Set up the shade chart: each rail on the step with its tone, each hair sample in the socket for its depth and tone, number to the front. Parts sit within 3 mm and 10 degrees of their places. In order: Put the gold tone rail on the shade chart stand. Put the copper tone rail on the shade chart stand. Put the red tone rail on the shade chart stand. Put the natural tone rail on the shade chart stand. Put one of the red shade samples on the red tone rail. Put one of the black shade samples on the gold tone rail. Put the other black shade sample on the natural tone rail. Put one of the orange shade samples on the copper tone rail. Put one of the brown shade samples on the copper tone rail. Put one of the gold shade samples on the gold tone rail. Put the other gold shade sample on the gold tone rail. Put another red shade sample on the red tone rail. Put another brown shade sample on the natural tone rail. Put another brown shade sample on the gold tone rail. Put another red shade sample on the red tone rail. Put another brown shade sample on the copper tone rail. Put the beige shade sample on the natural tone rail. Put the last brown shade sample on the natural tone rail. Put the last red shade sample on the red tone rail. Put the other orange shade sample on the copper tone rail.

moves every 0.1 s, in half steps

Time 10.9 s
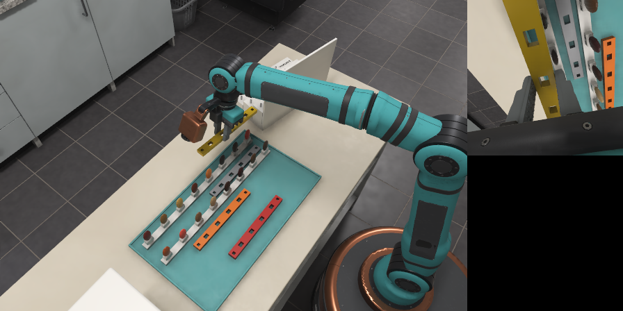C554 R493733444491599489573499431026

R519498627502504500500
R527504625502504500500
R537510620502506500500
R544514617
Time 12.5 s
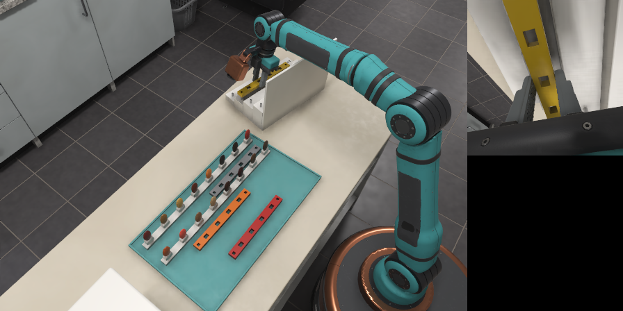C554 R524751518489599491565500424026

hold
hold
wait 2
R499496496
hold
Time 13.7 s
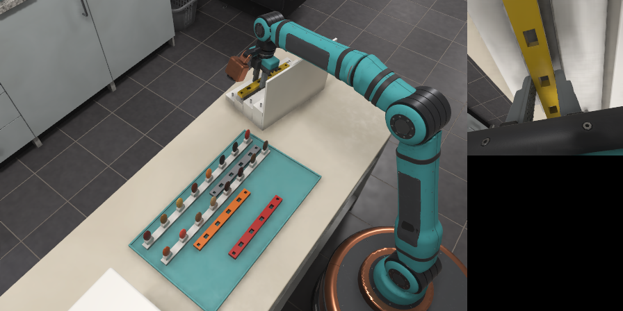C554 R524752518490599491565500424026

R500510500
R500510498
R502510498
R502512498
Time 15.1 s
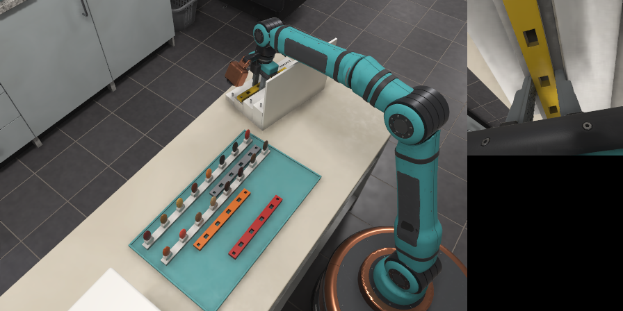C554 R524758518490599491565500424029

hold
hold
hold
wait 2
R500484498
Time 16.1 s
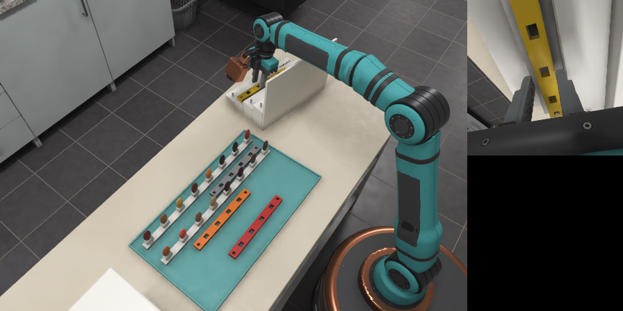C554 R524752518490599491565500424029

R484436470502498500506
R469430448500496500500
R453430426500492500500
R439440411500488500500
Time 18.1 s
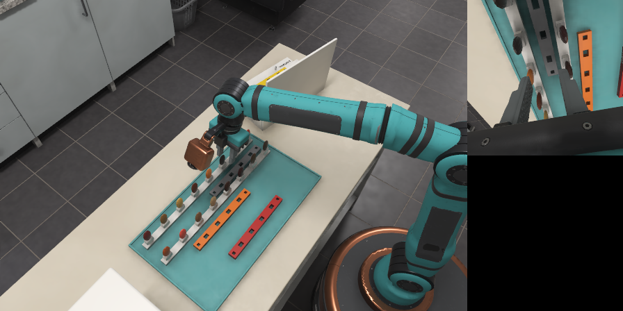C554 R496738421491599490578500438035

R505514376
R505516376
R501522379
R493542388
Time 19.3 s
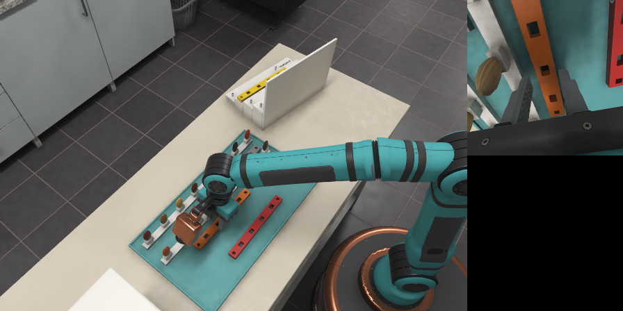C554 R489763383491599489578500438035

hold
hold
hold
R502496502
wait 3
R504498499
R508500501
R508504501
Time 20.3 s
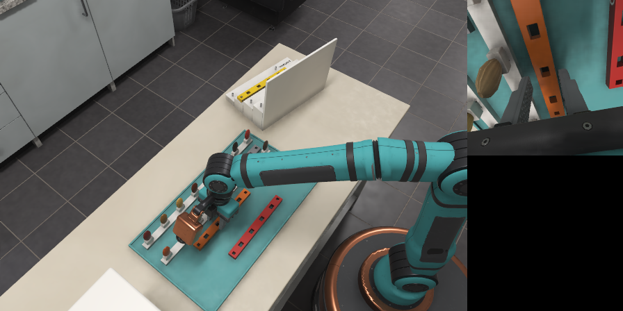C554 R490764383491599489578500438035

R506508499
R504510499
R502510500
R502510500
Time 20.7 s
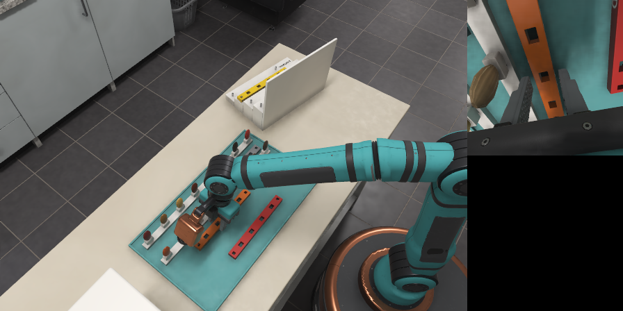C554 R490766383491599489578500438035

R502510500
R502510500
R502506500
hold
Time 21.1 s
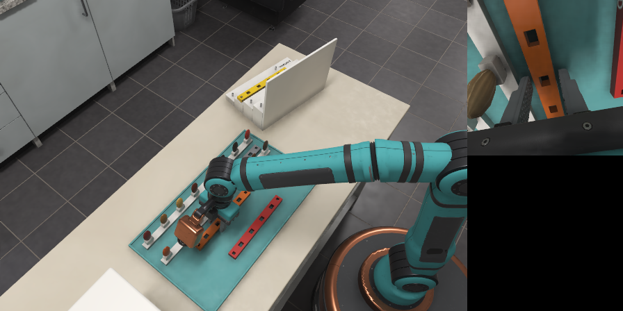C554 R490768383491599489578500438035

hold
hold
R504498501500500500484
hold
hold
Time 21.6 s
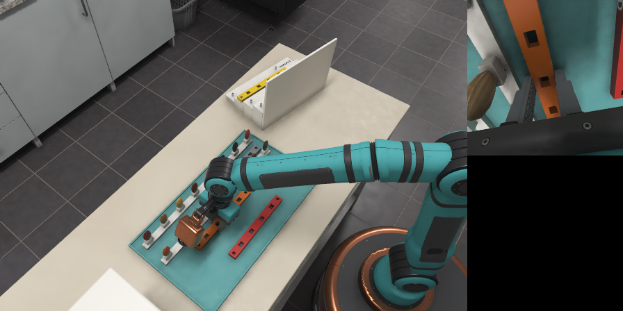C554 R490768383491599489578500438026

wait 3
R502478500500500500490
R504456499
R508430499
R515414504
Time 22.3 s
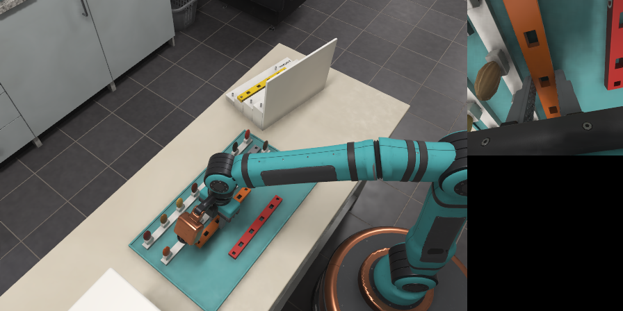C554 R490762383491599489578500438026

R517400522
R518394544500502500500
R515402569
R512416587500504500500
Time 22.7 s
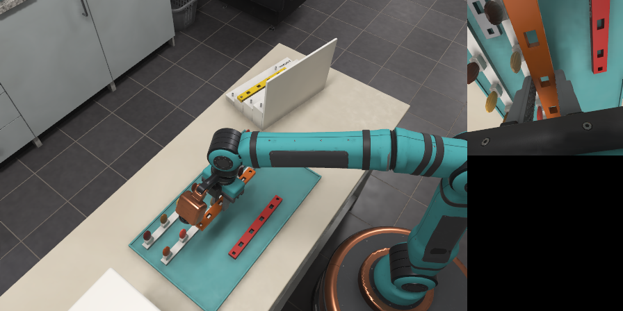C554 R493746388491599489578500437026

R508436604
R506452614502504500500
R504466619502504500500
R502474621502504500500
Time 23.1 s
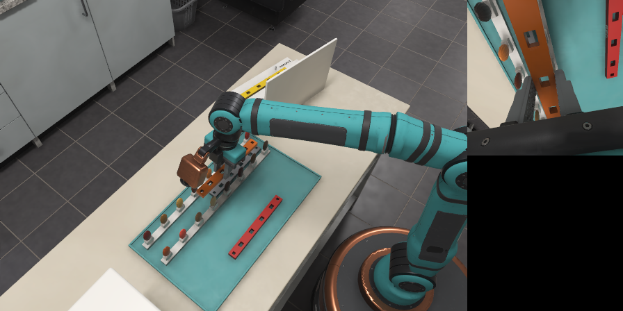C554 R493734411491599489576500435026

R501482623500504500500
R501486625502504500500
R503488625502504500500
R505490624502504500500
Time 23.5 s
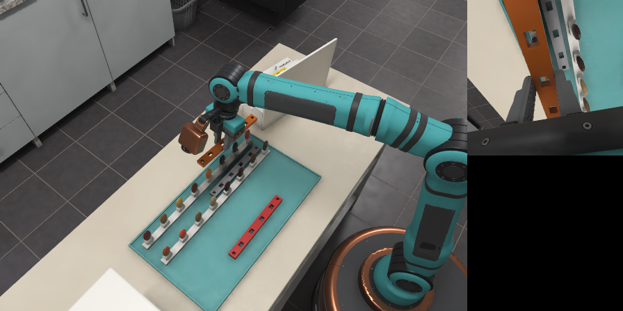C554 R493731434491599489575500433026

R507490624502506500500
R511494624
R517496623502504500500
R523500622500504500500
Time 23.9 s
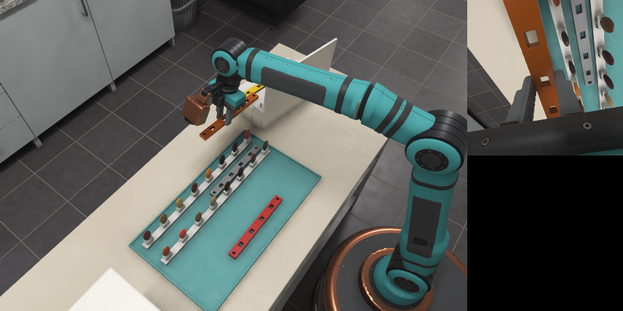C554 R494730457491599490573500431026

R531504621500506500500
R536510618502506500500
R548516613502506500500
R557520607502506500500
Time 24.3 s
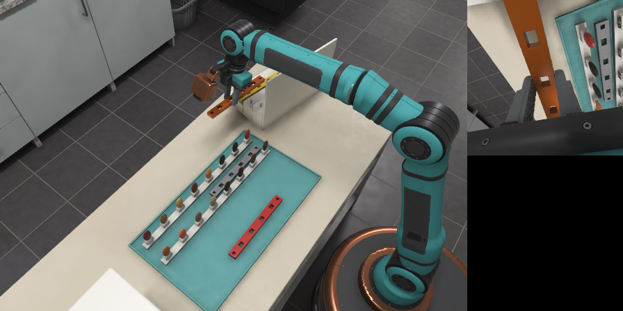C554 R500732479490599490570500429026

R570528597502506500500
R579534588502506500500
R586538579500506500500
R589538575500506500500
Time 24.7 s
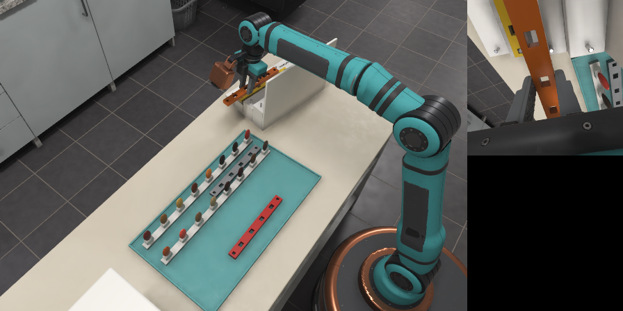C554 R514739497489599491567500426026

R590536564
R586530553502504498500
R571520535
R555510519
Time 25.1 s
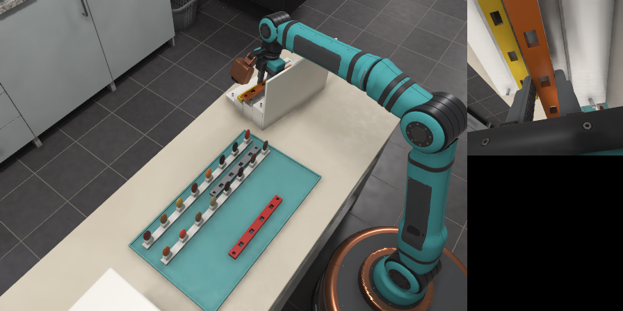C554 R529745508490599491565500424026

R531502508
hold
hold
hold
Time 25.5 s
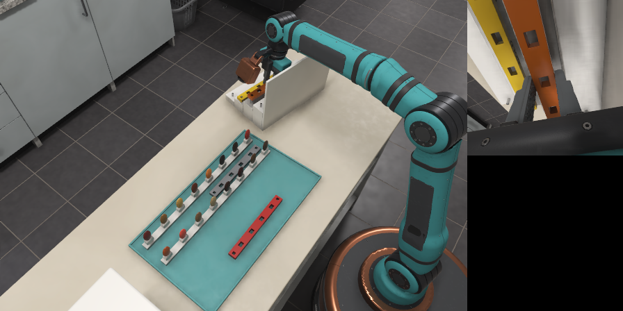C554 R533746509490599491565500424026

R502498498
hold
hold
hold
R501498496
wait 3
R500498498
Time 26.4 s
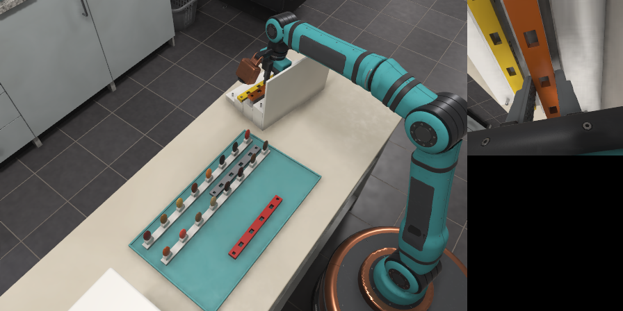C554 R533746509490599491565500424026

R498502498
R495506497500502502500
R495508497
R500508498
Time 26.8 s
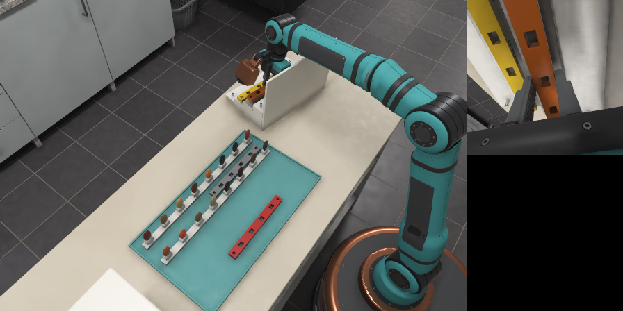C554 R532748508489599491565500424026

R502510498
R502510498
R500510498
R500510500
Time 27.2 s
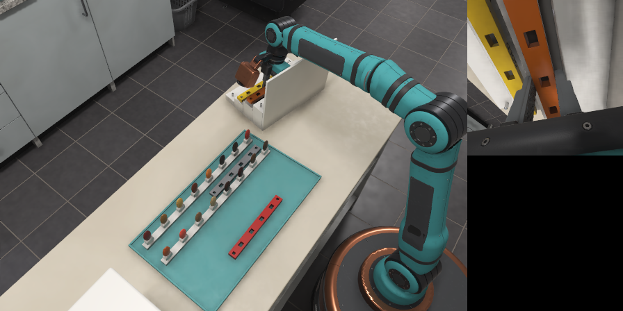C554 R533750508489599491565500424026

R500512498
R502510498
R502506498
hold
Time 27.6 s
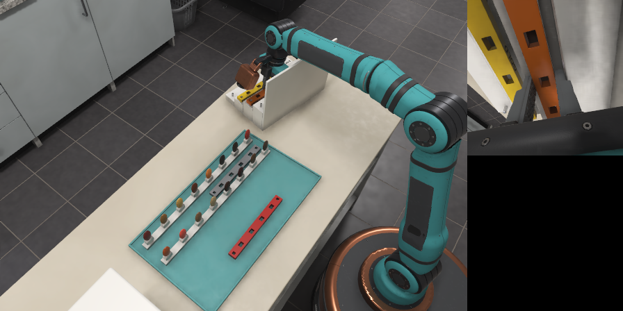C554 R533752508489599491565500424026

hold
R500498500
R500498500500500500510
R500498500500500500503
hold
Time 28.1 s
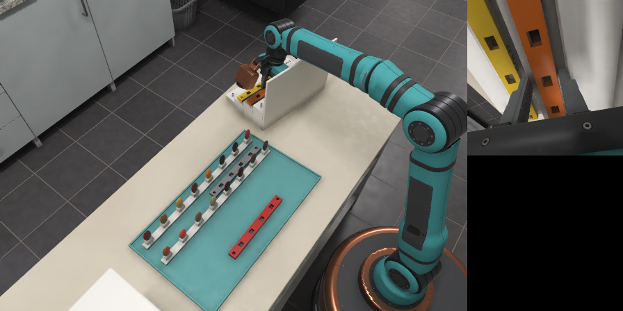C554 R532752509489599491565500424034

hold
hold
hold
hold
R500484498
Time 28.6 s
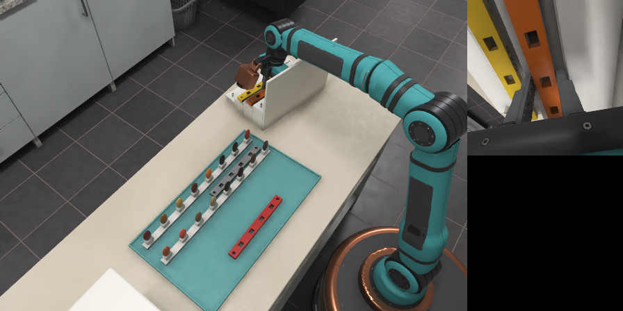C554 R532752509489599491565500424029

R500472498
R498464498
R492464499
R469472496
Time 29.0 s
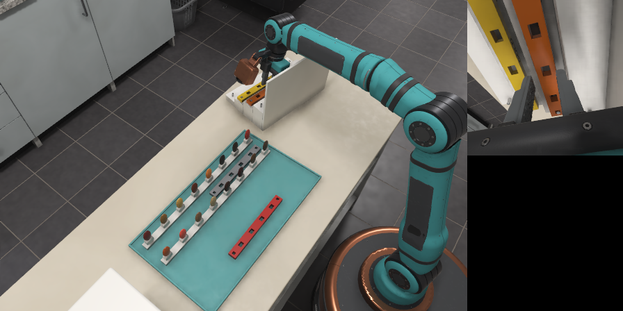C554 R531746509489599491565500424029

R444480490500500500506
R420482473502498498500
R409476452504498497500
R411472427506498497500
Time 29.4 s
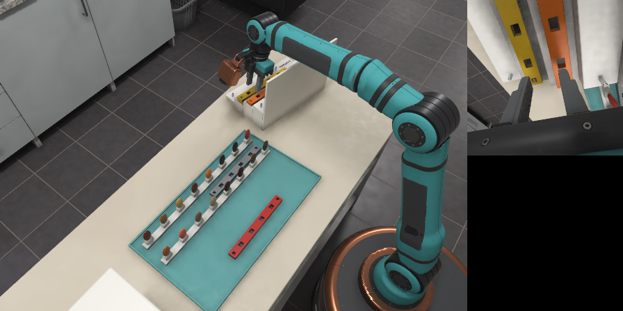C554 R517743503491599493565500424035

R423472410506498497500
R437472398505498495500
R449474392505498495500
R460478386505496495500
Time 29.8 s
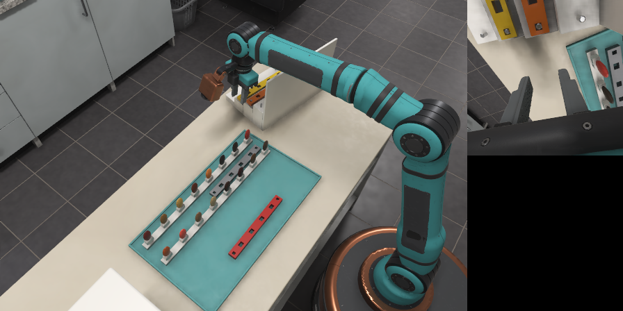C554 R506739487494600496566501425035

R468478383505496495500
R475484380507496493500
R479488380507496493500
R483494379509496491500
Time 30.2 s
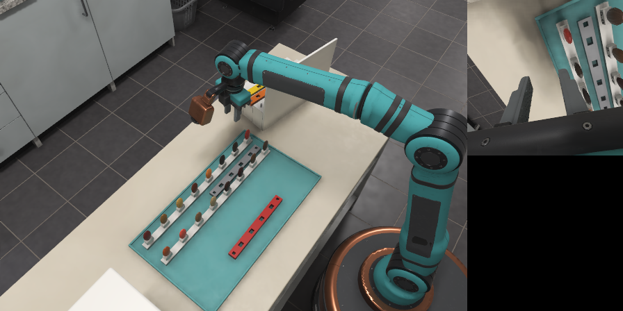C554 R500736462499600502568502427035

R487500379509496491500
R492504380511496488500
R496508379511494488500
R500510379511494488500
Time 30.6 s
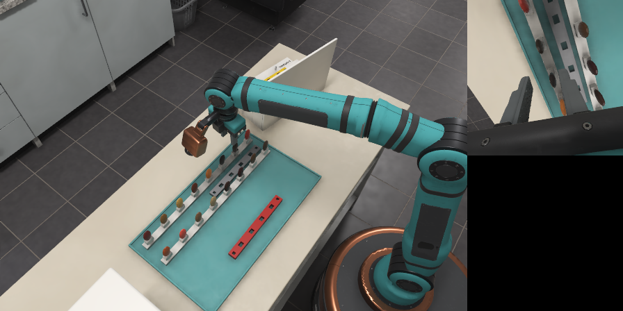C554 R498737439506599509571502429035

R502514381511494488500
R506518382513494488500
R508520382513494488500
R510522382512494486500
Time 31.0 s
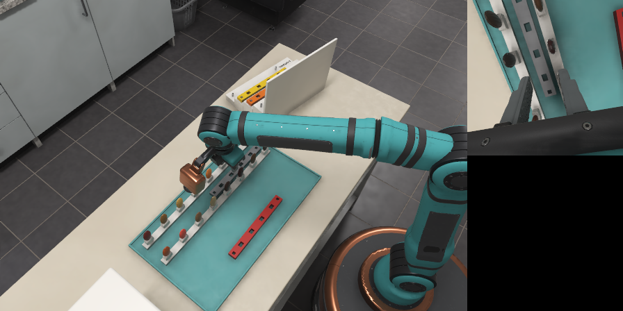C554 R499741417514597518573502432035

R510526384512494486500
R510528384512494486500
R512528383512494486500
R510530384512494486500
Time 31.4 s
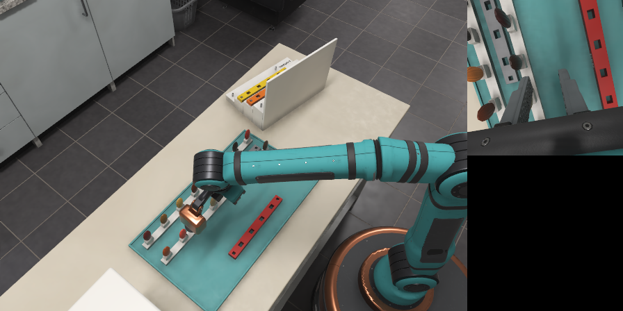C554 R501747395522594528576501435035

R509534386513494488500
R507538386511494488500
R507542388509496491500
R504546396507496493500
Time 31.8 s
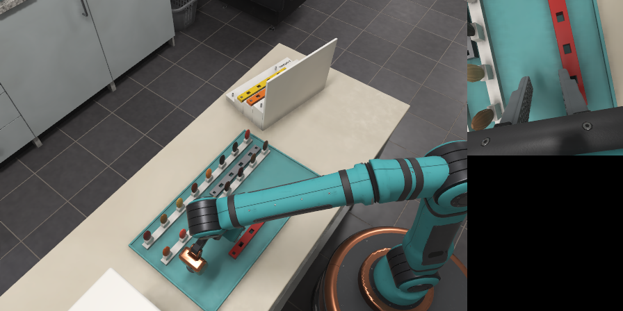C554 R502754373527589536579501438035

R502548409505498495500
R500542429
R499530452500500498500
R501516476
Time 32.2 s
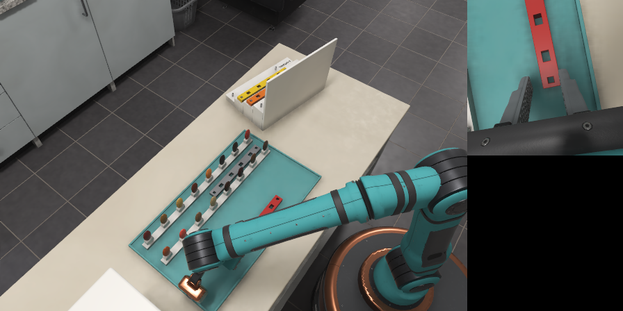C554 R502762361529588538579500439035

hold
hold
hold
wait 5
R504498501
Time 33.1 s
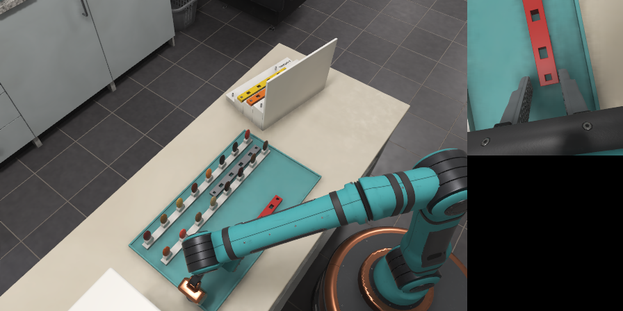C554 R502763361529588537579500439035

R508500501
R510504499
R508506499
R504510499
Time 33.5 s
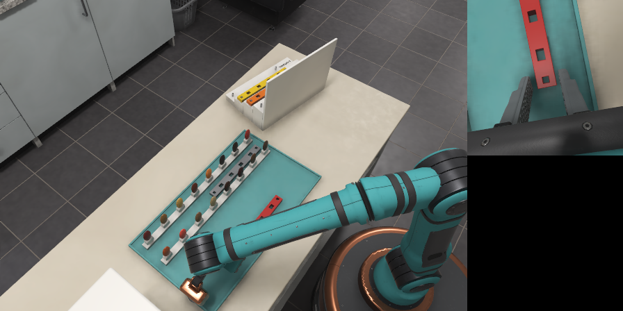C554 R503764361529588537579500439035

R502510500
R502510500
R502510500
R502510500
